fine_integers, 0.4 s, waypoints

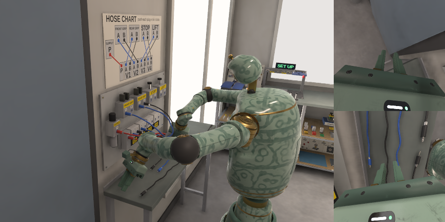R 494 -97 82, 31 -21 -93, -94 -22 -27, 21. L 496 458 112, 33 46 -82, 83 -55 2, 21. Base. Camera -47 1267 773, 38 -87 -32, -91 -41 3
49362,-9742,8230,-23523,19338,-5879,2080,49578,45803,11161,-24375,-13193,-7706,2144,0,0,0

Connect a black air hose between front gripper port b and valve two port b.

45761,-10272,6230,-23897,22854,-7028,2080,48079,41834,7161,-22382,-15085,-7458,2144,21,0,-1
